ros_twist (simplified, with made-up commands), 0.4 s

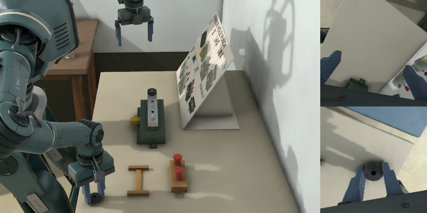R 215 -315 817, 0 0 -100, -84 -55 0, 30. L 323 338 992, -1 0 -100, 94 34 -1, 110. Base. Camera 356 -1261 1673, 3 85 -52, 100 -4 0

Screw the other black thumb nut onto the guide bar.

right_twist: {linear: {x: 0.016, y: 0.027, z: 0.042}, angular: {x: 0.00, y: 0.00, z: 0.17}}
right_gripper: {position: 0.024}
left_twist: {linear: {x: 0.000, y: 0.000, z: 0.000}, angular: {x: 0.00, y: 0.00, z: 0.00}}
left_gripper: {position: 0.110}
cmd_vel: {linear: {x: 0.000, y: 0.000}, angular: {z: 0.000}}
